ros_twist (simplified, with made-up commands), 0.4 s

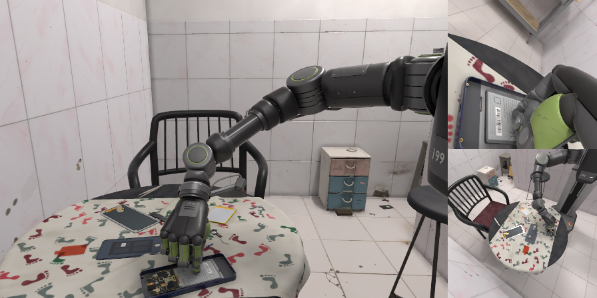R 489 -81 16, 2 15 -99, 9 98 15, 0, tips 22 45 76, 21 51 109, 6 50 71, -12 46 64, -26 44 58. Camera 399 429 383, 6 -96 -26, -100 -6 -1

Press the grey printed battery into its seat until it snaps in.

twist: {linear: {x: 0.002, y: 0.001, z: 0.068}, angular: {x: 0.00, y: 0.00, z: 0.00}}
gripper: {position: 0.000}
thumb: {thumb_x: 0.000, thumb_y: 0.000, thumb_z: 0.000}
index: {index_x: -0.002, index_y: 0.004, index_z: 0.000}
middle: {middle_x: 0.000, middle_y: 0.000, middle_z: 0.000}
ring: {ring_x: 0.000, ring_y: 0.000, ring_z: 0.000}
little: {little_x: 0.000, little_y: 0.000, little_z: 0.000}
